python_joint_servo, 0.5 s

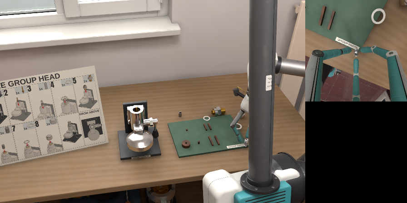R joints 129 62 -96 125 -74 95 -17, 433 -199 45, 0 0 -100, -17 -99 0, 28, tips 0 -21 200, 18 10 200, -18 10 200. Torso joints 141. Base. Camera -351 365 928, 76 -20 -61, -27 -96 -2
arm.servo_j([2.258, 1.081, -1.680, 2.189, -1.295, 1.658, -0.292])
arm.gripper.move(0.028)
arm.move_thumb(0.000, -0.021, 0.200)
arm.move_index(0.018, 0.010, 0.200)
arm.move_middle(-0.018, 0.010, 0.200)
torso.move(0.141)
base.move(0.000, 0.000, 0.000)

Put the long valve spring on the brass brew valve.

arm.gripper.move(0.015)
arm.move_thumb(0.000, -0.013, 0.200)
arm.move_index(0.012, 0.007, 0.200)
arm.move_middle(-0.012, 0.007, 0.200)
